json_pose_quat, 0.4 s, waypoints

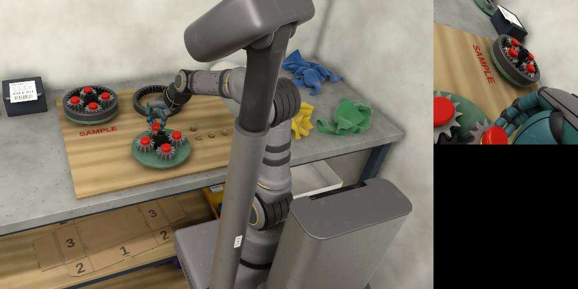R 476 147 79, 0 0 -100, 88 48 0, 21, tips 13 23 104, 20 57 105, 5 56 105. Base. Camera -464 419 814, 69 -35 -63, -38 -92 10
{"arm": {"position": [0.476, 0.147, 0.079], "rotation": [0.002, -0.509, -0.861, -0.001], "gripper": 0.021, "thumb": [0.013, 0.023, 0.104], "index": [0.020, 0.057, 0.105], "middle": [0.005, 0.056, 0.105]}, "base": [0.000, 0.000, 0.000]}

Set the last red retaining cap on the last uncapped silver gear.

{"arm": {"position": [0.475, 0.147, 0.075], "rotation": [0.002, -0.509, -0.861, 0.000], "gripper": 0.006, "thumb": [0.014, 0.037, 0.100], "index": [0.019, 0.050, 0.103], "middle": [0.005, 0.049, 0.102]}}
